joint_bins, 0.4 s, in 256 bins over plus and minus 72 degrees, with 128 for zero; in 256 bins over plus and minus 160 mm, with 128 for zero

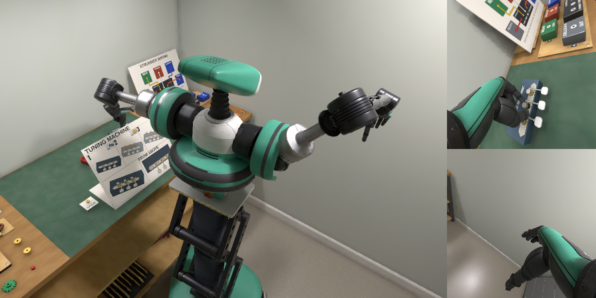R joints 16 147 -28 112 -28 35 164, 391 -450 418, 0 0 -100, 100 0 0, 96, tips 15 -12 123, 21 106 124, 4 106 125, -13 107 122, -28 104 102. L joints 62 99 -112 66 149 -14 -37, 242 762 59, -1 0 -100, -82 -57 1, 7, tips 15 -31 124, 15 -63 126, 6 -43 74, -10 -40 66, -21 -39 60. Torso joints 402. Base. Camera -763 -430 1092, 69 37 -62, 50 -86 5

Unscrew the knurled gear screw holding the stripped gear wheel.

128 128 128 128 128 128 128 255 128 128 128 128 128 128 128 128 128 128 128 128 128 128 128 124 128 131 129 124 130 134 0 128 122 129 128 131 129 128 128 128 128 128 128 128 128 128 128 128 128 128
